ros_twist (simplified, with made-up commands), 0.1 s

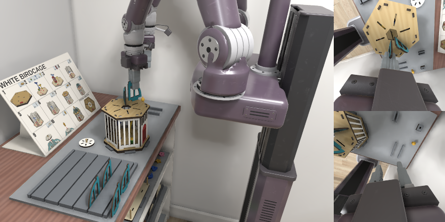R 396 -217 270, 1 0 -100, 50 -87 1, 39. L 380 -39 237, -1 0 -100, 87 -50 -1, 4. Base. Camera 29 847 625, 22 -86 -46, -96 -27 4

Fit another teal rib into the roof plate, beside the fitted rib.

right_twist: {linear: {x: 0.000, y: 0.000, z: 0.000}, angular: {x: 0.00, y: 0.00, z: 0.00}}
right_gripper: {position: 0.039}
left_twist: {linear: {x: 0.003, y: -0.002, z: -0.008}, angular: {x: 0.00, y: 0.00, z: 0.00}}
left_gripper: {position: 0.000}
cmd_vel: {linear: {x: 0.000, y: 0.000}, angular: {z: 0.00}}
